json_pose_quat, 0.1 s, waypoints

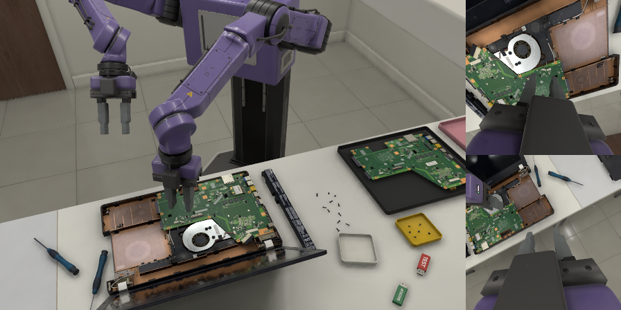R 612 -42 171, 53 27 -80, 45 -89 0, 40. L 670 169 73, 11 2 -99, 25 -97 0, 29. Camera 1141 577 746, -65 -37 -66, -47 88 -3
{"right": {"position": [0.612, -0.042, 0.171], "rotation": [0.072, -0.924, -0.218, -0.306], "gripper": 0.040}, "left": {"position": [0.670, 0.169, 0.073], "rotation": [0.005, -0.991, -0.124, -0.055], "gripper": 0.029}}

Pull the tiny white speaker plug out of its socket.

{"right": {"rotation": [0.073, -0.924, -0.217, -0.307]}, "left": {"position": [0.656, 0.162, 0.099], "rotation": [0.015, -0.981, -0.183, -0.066]}}
